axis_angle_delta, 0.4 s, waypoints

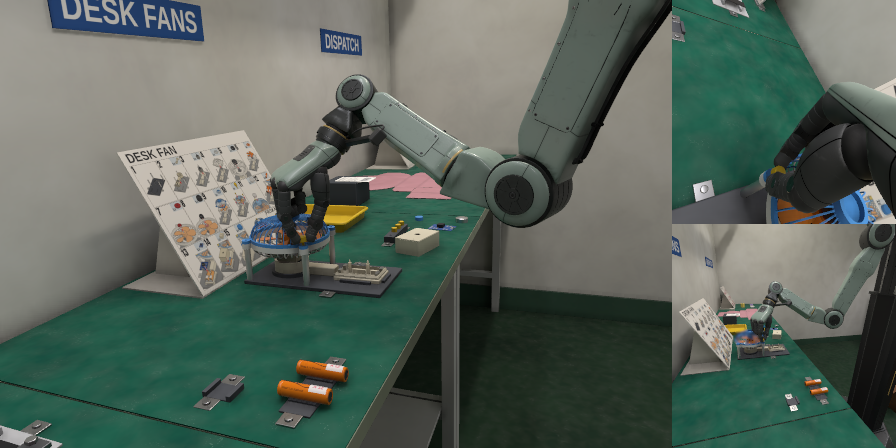R 591 -58 906, 4 1 -100, 71 70 3, 0, tips 20 43 148, 21 69 150, 8 54 76, -13 52 67. Base. Camera 180 750 1156, 38 -89 -25, -92 -38 -6

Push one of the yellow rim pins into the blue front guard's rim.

position: 0.0 0.0 -0.6; gripper: 0.0; thumb: 0.2 1.7 -0.6; index: 0.3 -1.7 -0.6; middle: 0.0 0.0 0.0; ring: 0.0 0.0 0.0
base: 0.0 0.0 0.0
